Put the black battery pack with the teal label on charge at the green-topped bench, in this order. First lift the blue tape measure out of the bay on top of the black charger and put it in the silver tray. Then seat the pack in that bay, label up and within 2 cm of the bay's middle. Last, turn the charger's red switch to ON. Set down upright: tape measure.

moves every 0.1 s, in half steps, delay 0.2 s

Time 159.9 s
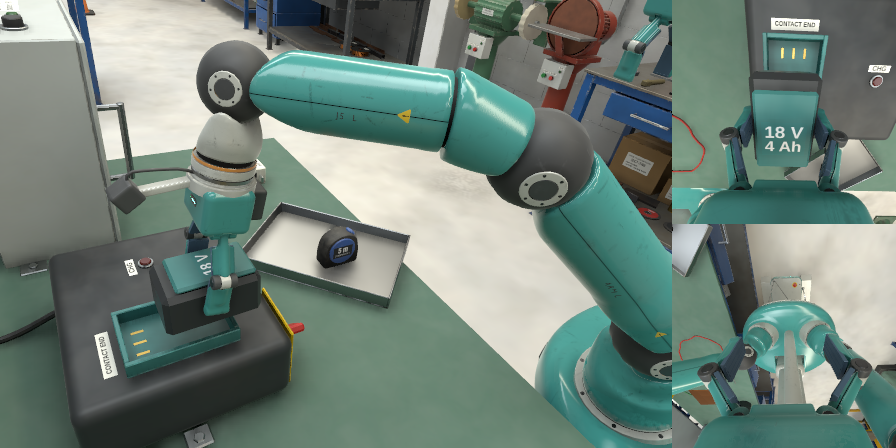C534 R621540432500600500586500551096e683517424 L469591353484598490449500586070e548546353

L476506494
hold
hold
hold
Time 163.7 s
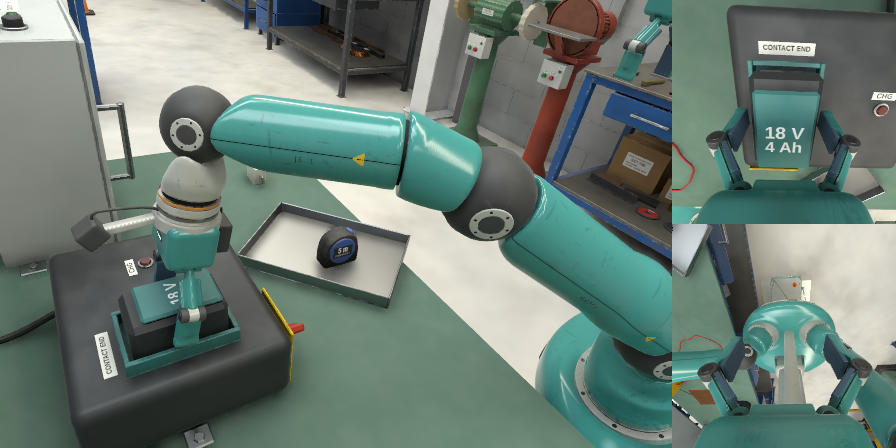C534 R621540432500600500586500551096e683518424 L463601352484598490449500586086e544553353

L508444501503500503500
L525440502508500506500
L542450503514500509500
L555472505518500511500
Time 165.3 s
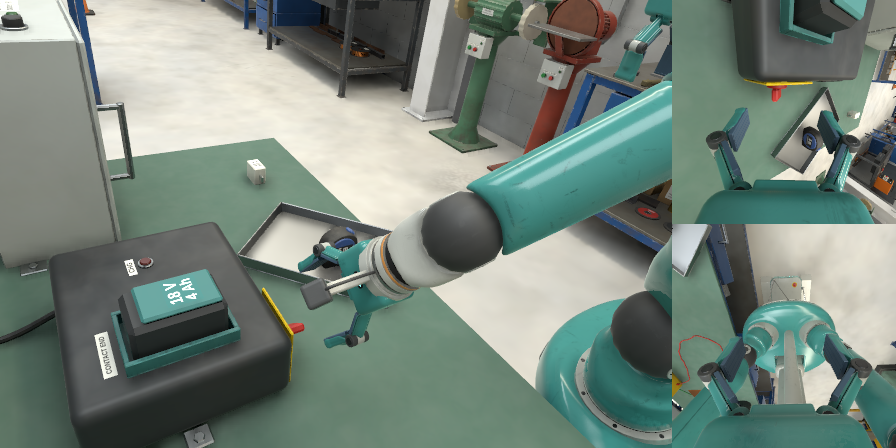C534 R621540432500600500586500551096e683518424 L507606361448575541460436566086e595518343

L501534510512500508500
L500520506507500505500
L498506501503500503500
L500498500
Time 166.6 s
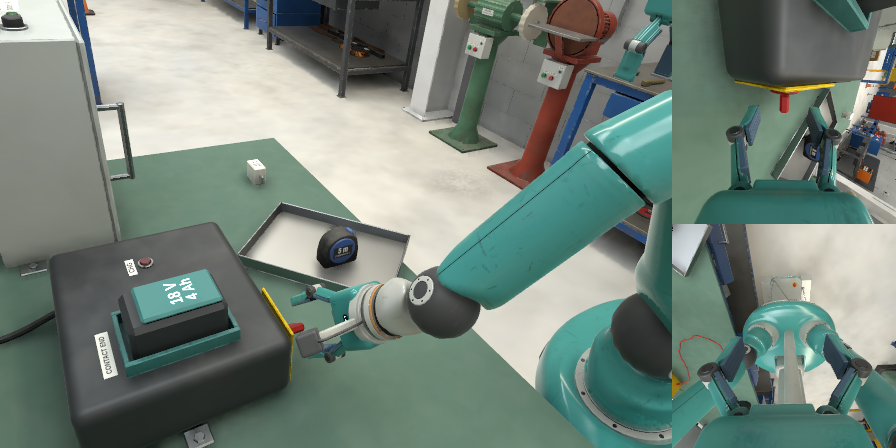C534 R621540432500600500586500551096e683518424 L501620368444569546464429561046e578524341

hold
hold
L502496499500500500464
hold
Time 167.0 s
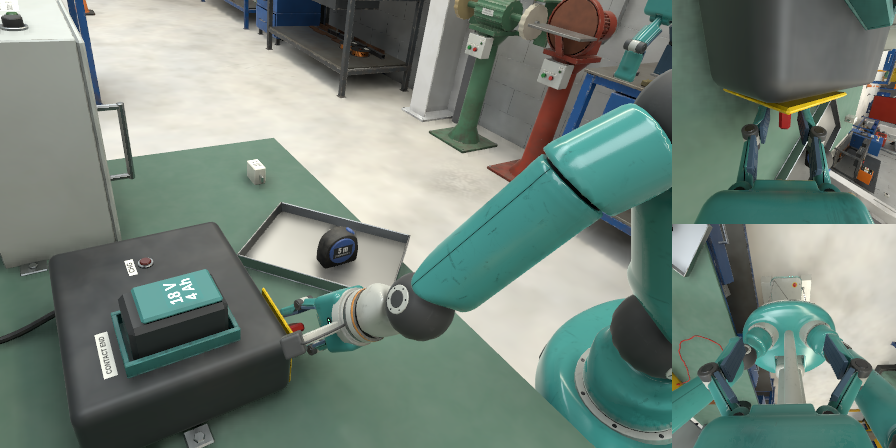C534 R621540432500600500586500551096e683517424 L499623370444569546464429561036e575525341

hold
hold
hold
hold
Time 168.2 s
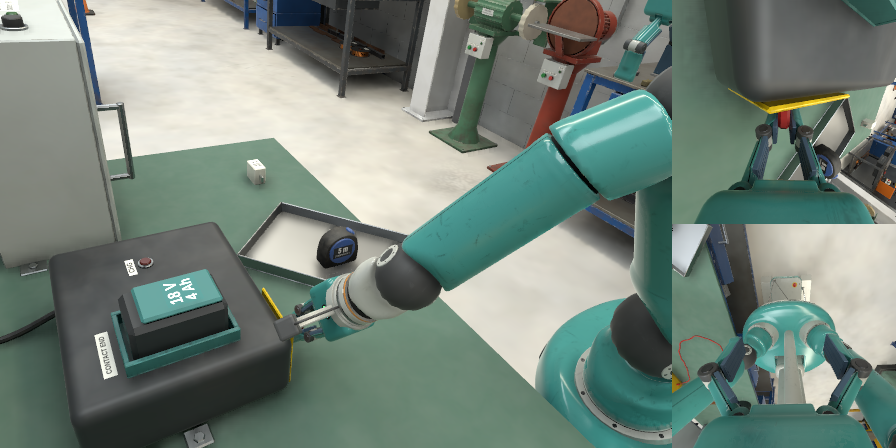C534 R621540432500600500586500551096e683517424 L499622370452580535457444571012e577524342

L503500500485502492500
L503500500485502492500
L503500500481502490500
L503500500477502486500
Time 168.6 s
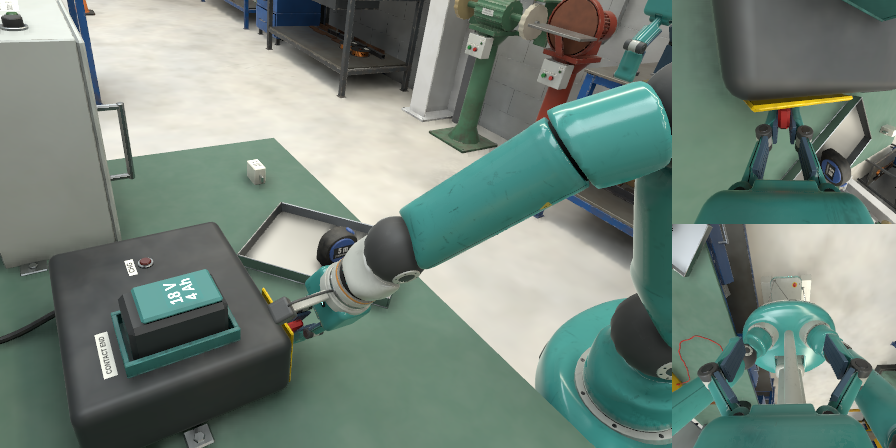C534 R621540432500600500586500551096e683518424 L499623370457587525454455577012e577524343

L503500500471502483500
L502500499470502481500
L503500497470502481500
L503500497467502481500
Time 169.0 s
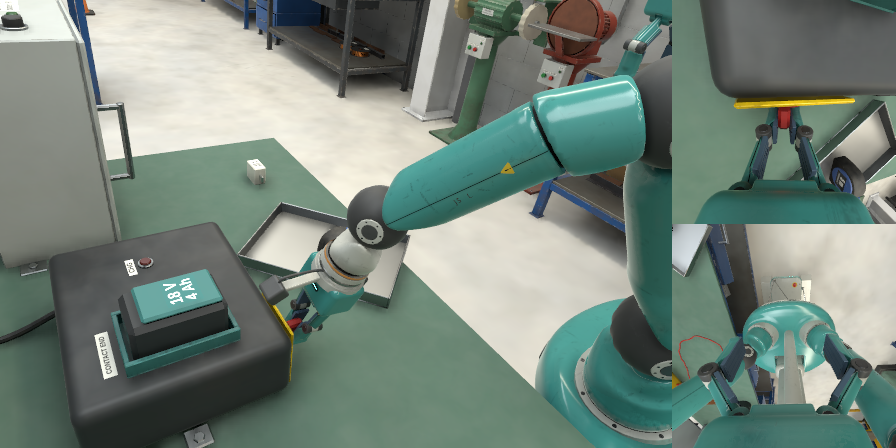C534 R621540432500600500586500551096e683518424 L499623370468594507450477583012e573526346

L503500497467502481500
L503500497467502481500
L503500497469502479500
L503500497469502479500
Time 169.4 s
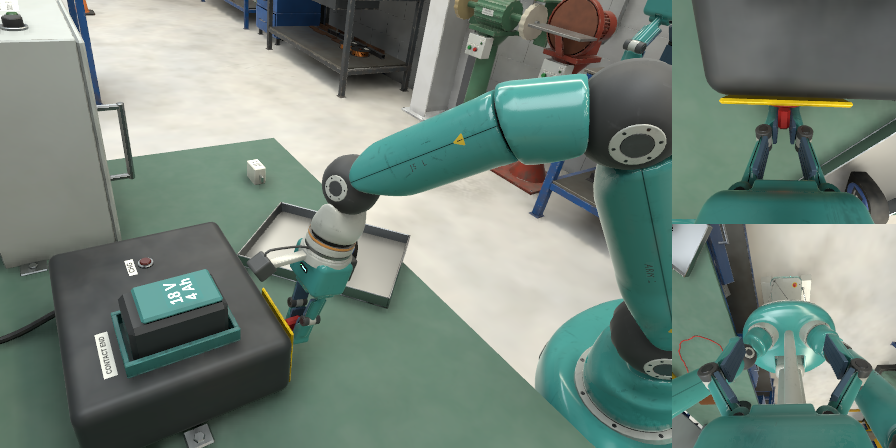C534 R621540432500600500586500551096e683518423 L499623369481597484448504586012e566530352

L503500497469502479500
L503500497469502479500
L505500496469500479500
L505500496469500479500
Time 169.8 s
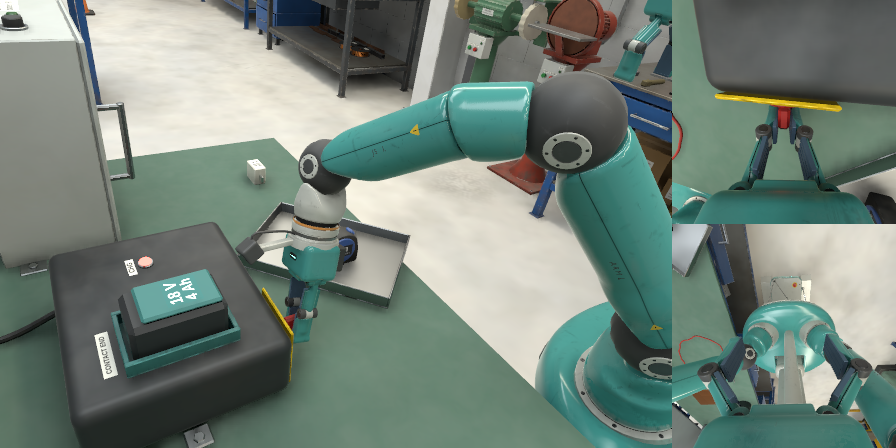C534 R621540432500600500586500551096e683517424 L499622369495592461451531581012e558536360

L505500496469500479500
L505498496469502479500
L505498496467502481500
L505498496470502481500
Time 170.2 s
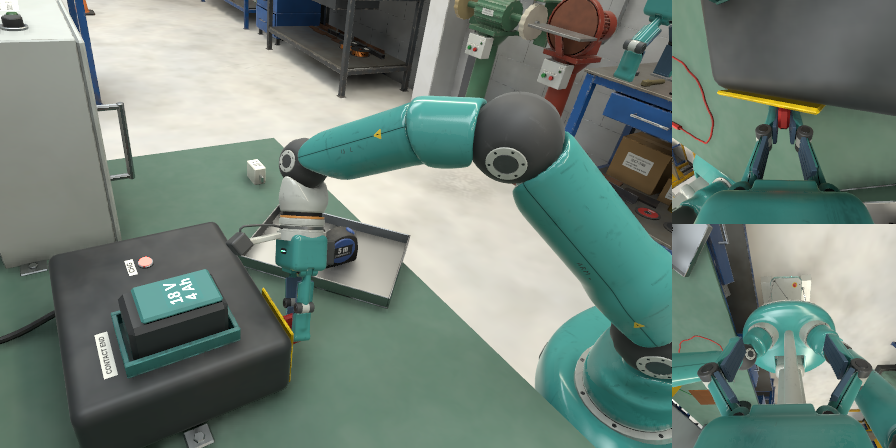C534 R621540432500600500586500551096e683517424 L499622369507581441457556571012e550545368

L503498495476500484500
L503498495482500489500
hold
hold
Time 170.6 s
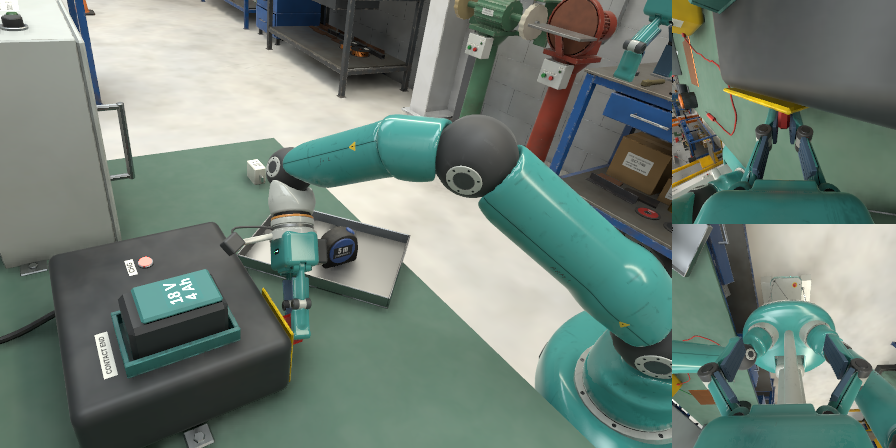C534 R621540432500600500586500551096e683517423 L499622369515567427464572559012e545554375

L505498496499500498540
L503496497499500498540
L503496497499500498540
L504492502499500498540
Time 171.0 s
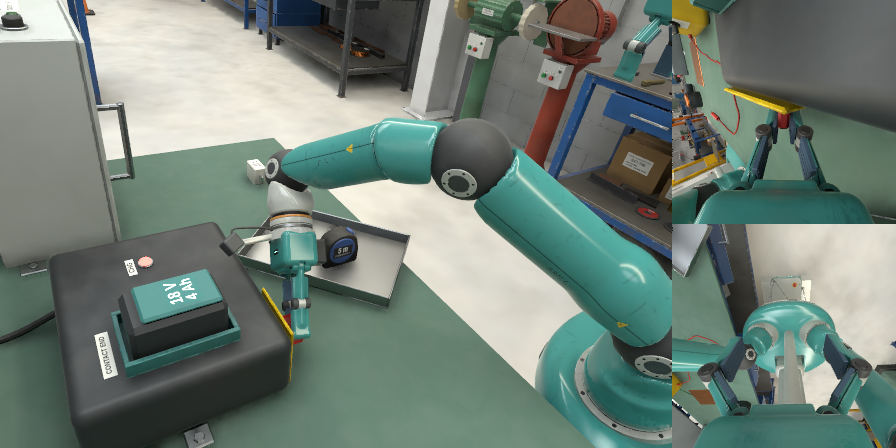C534 R621540432500600500586500551096e683518424 L499622369515567427464572559012e545554375

L505484517499500498540
L506472532500500497531
L517452544
L528436547500500500500
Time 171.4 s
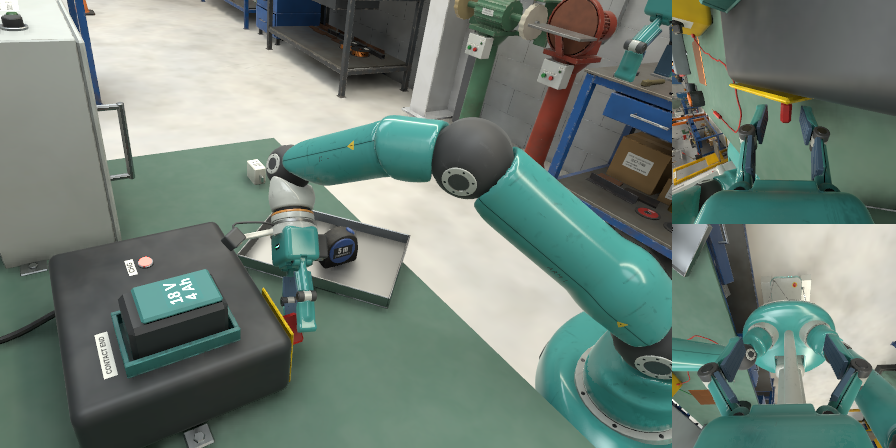C534 R621540432500600500586500551096e683518424 L500619373516566427465573559056e546554377

L541426541
L545428530
L537442521
L526460514
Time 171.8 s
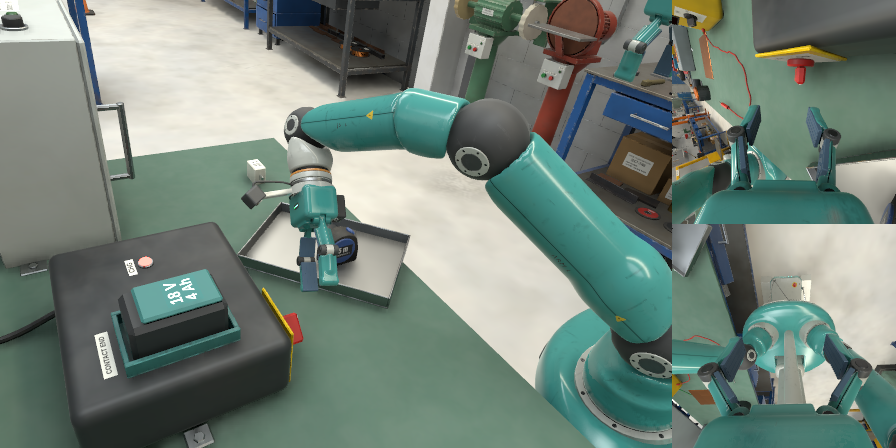C534 R621540432500600500586500551096e683518424 L507605381515566427465573559059e551547379

L514480507
hold
hold
hold
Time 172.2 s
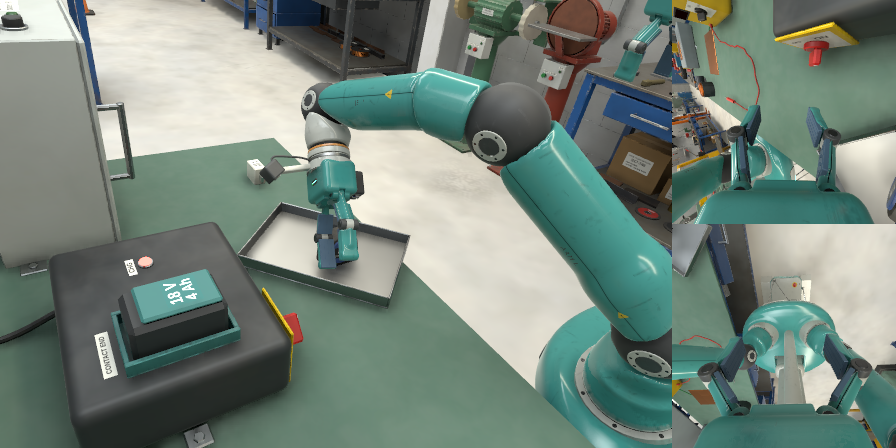C534 R621540432500600500586500551096e683518424 L511600383516566427465573559059e554544379

hold
hold
hold
hold
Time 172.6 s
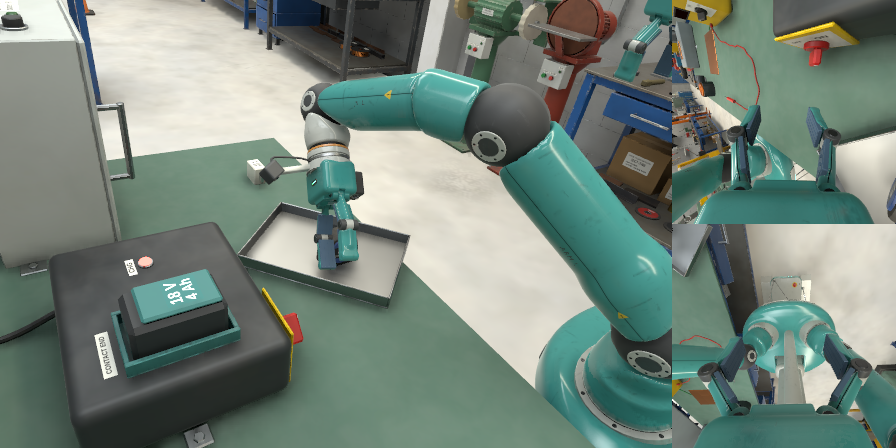C534 R621540432500600500586500551096e683518424 L511600383516566427465573558059e554544379

L500498500
hold
hold
hold
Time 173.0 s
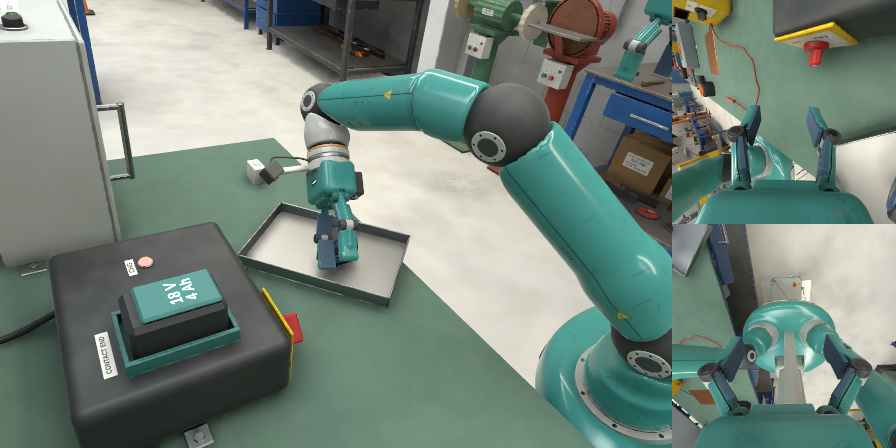C534 R621540432500600500586500551096e683518424 L511600383516566427465573558059e554544379

hold
hold
hold
hold
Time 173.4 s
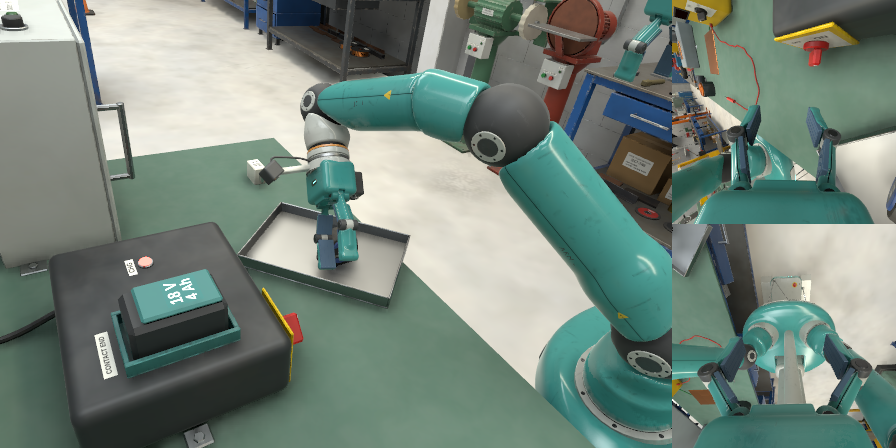C534 R621540432500600500586500551096e683518424 L511600383516566427465573558059e554544379

hold
hold
hold
hold
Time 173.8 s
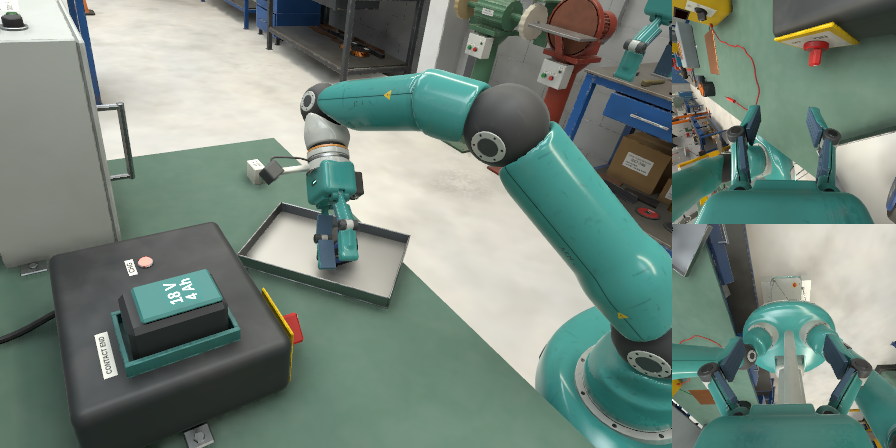C534 R621540432500600500586500551096e683518424 L511600383516566427465573558059e554544379

hold
hold
hold
hold
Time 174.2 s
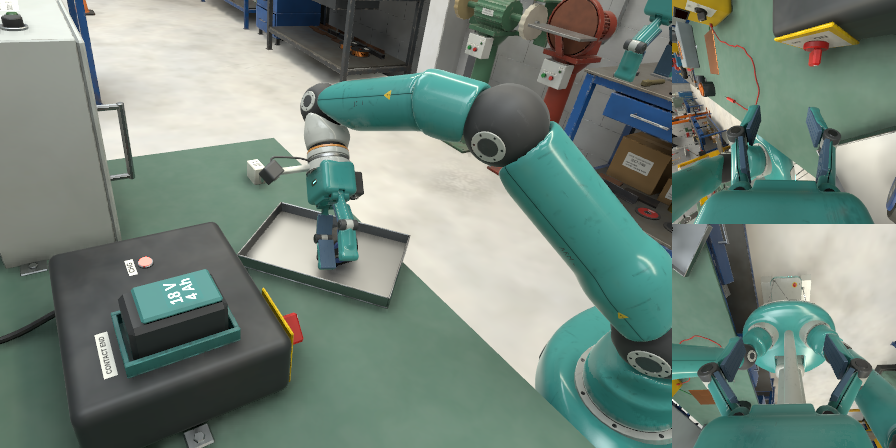C534 R621540432500600500586500551096e683518424 L511600383516566427465573558059e554544379

done
